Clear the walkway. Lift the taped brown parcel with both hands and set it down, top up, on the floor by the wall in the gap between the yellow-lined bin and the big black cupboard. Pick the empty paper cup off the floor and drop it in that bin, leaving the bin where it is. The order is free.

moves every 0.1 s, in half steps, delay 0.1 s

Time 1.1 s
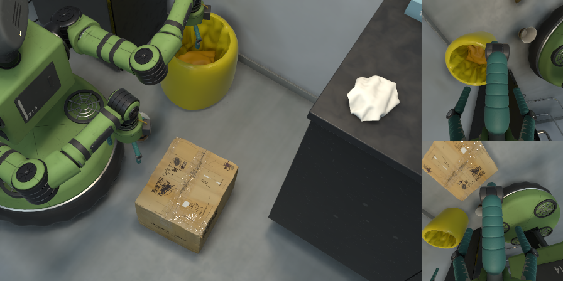C563 R469857431500600500445500416102e420808381 L509864535500600500445500416102e482815471

hold
R502500496500500498500 L492516498496502504500
R506500490500498494500 L480540495492506508500
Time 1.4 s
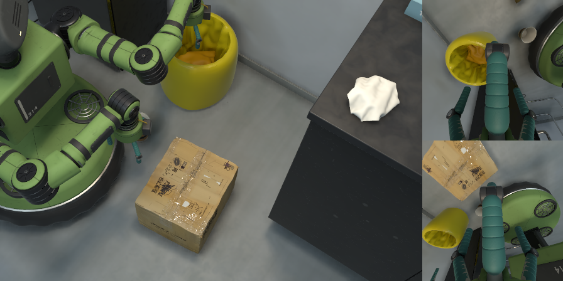C563 R469857431500600500445500416102e420808381 L509864535500600500445500416102e482815471

R511502482500496488500 L464572489483512513500
R517502477503494484500 L449602482477518517500
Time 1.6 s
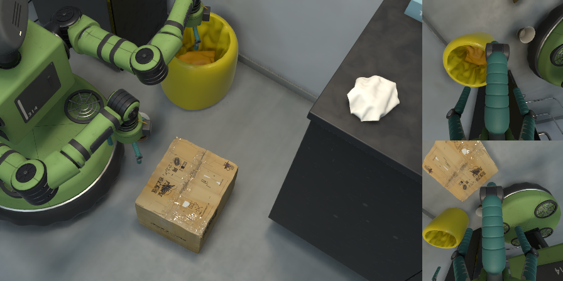C563 R469857430502600500446501416102e419808380 L507868534497600497443496418102e482817472

R519502471503492482500 L439620474473524519500
R521502469503490480500 L433630467471526519500
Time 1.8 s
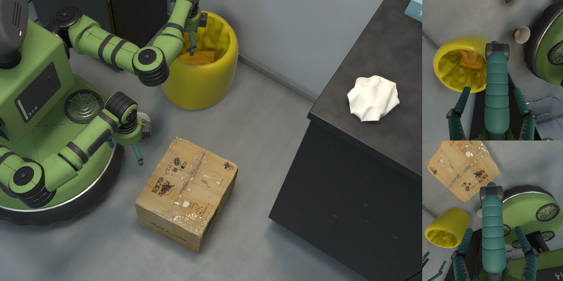C563 R470857428506600501447504415102e418808379 L504874533493599492440490421102e483818472

R521502467501490478500 L431632459471528515500
R521502467501490478500 L430632453472528511500
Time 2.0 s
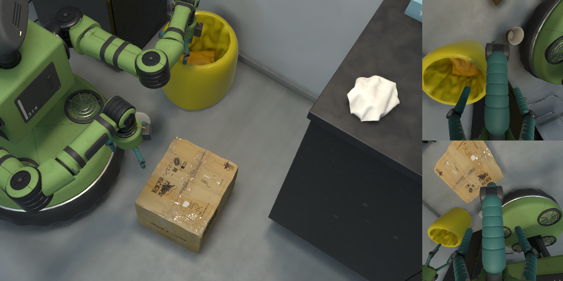C563 R472857426511599502449507414102e417809377 L499884531487598485436481426102e484822473

R521502467501492478500 L430630447474530507500
R521502467503492478500 L430628443476532505500
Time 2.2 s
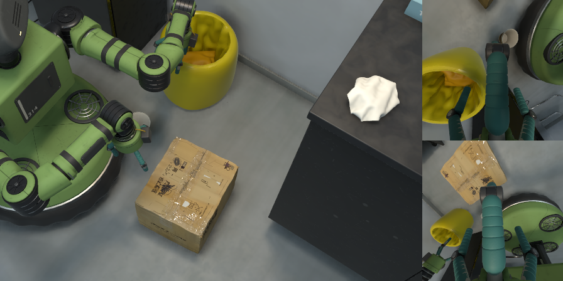C563 R474857423518598502453511413102e414810373 L492897526483596477430472435102e485829473

R521504467503492480500 L430626439478534501500
R521502467503492478500 L430624437480534497500
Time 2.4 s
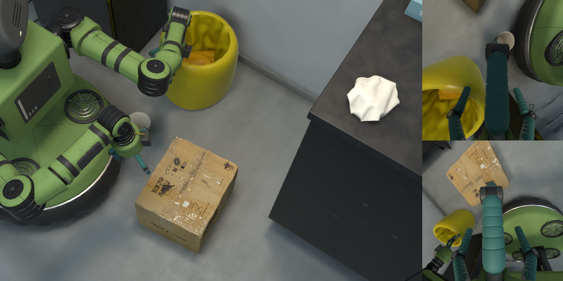C563 R475857421522597503454513412102e413811372 L489904523480595474426468441102e484832472

R523502467501492478500 L430624439482536495500
R523502467501492478500 L430624441484536491500
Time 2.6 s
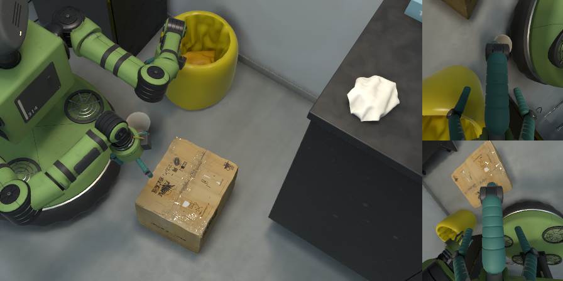C563 R477858418529596505458517411102e410813369 L482916517478593470419466452102e482840469

R521502471503492480500 L428626447488540490500
R517502475503494484500 L428628453491540486500
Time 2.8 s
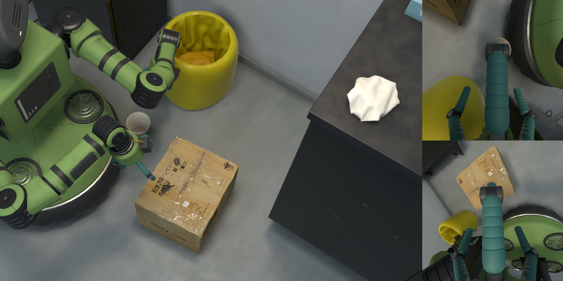C563 R479858416533594505460519410102e409813368 L478923513477592469415466459102e480842468

R511500482502494488500 L433618461493538486500
R506500490 L443600472495534486500
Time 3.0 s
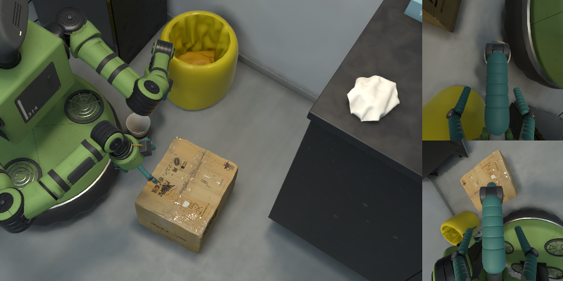C563 R480858414537593507463522410102e406815365 L472935509477593469409469472102e475851465

L461570481496524490500
L476542489
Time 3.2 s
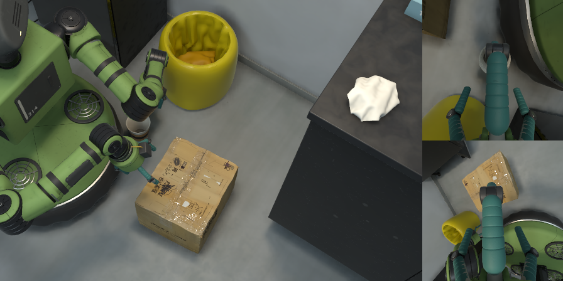C563 R481858413538592508464522409102e406815365 L468942507478593470406471480102e472856463

R500500498
hold
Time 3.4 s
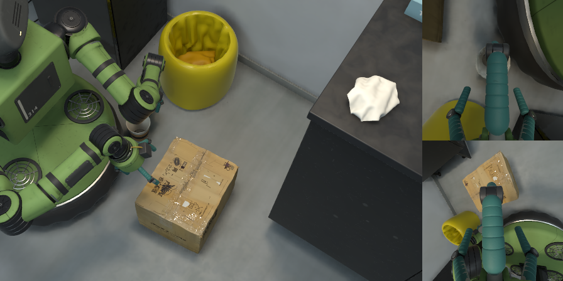C563 R481858413538592508464523409102e406815364 L467944507478593470406472482102e471857463

hold
hold
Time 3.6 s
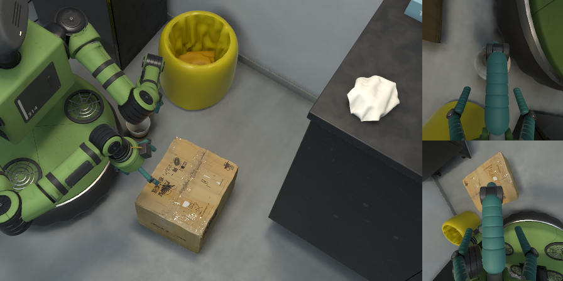C563 R481858413538592508464523409102e405816364 L467944507478593470406472482102e471857463

L496518498
L490538496502500500500
L484560489
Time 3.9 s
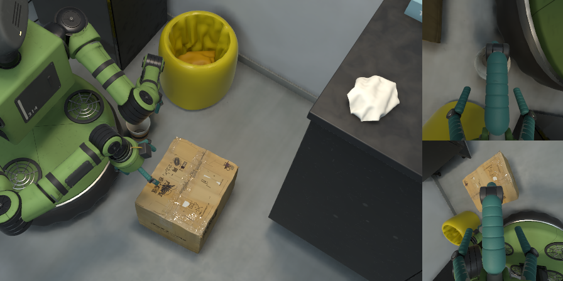C563 R481858413538592508464523409102e405816364 L466945506478593470406472482102e470858463

L483572483
L481578479
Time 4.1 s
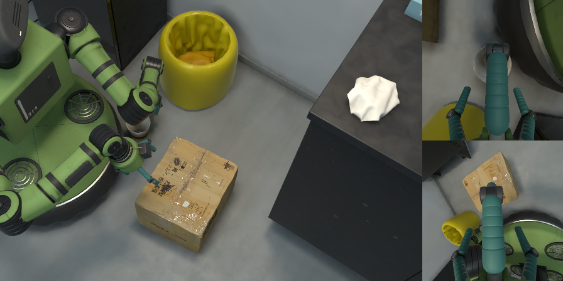C563 R481858413538592508464523409102e405816364 L466949506478593471406472482102e470860463

L481578477500500498500
L483570477
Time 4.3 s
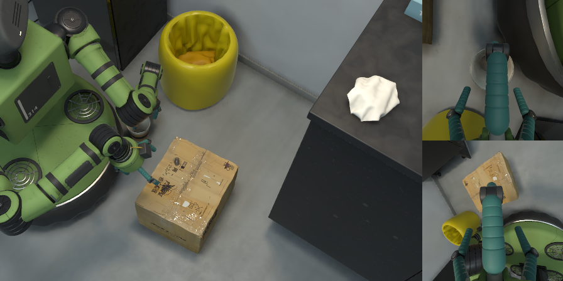C563 R481858413538592508464523409102e405816364 L464956504478593471406472482102e467864463

L487558481
L490540488
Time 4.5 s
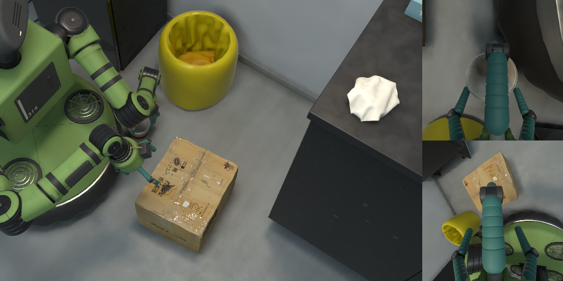C563 R481858413538592508464523409102e405816364 L463961502478593471405473482102e466867464

hold
hold
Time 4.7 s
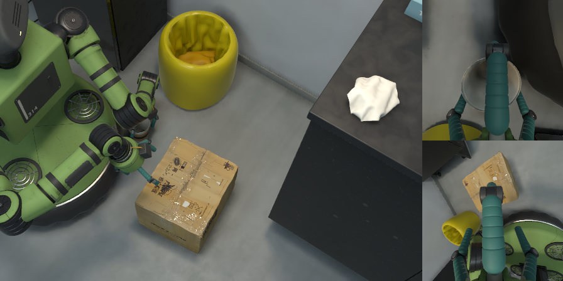C563 R481858413538592508464523409102e405816364 L462964501479593471405473482102e465868464

L500502500500500500469
L500500500
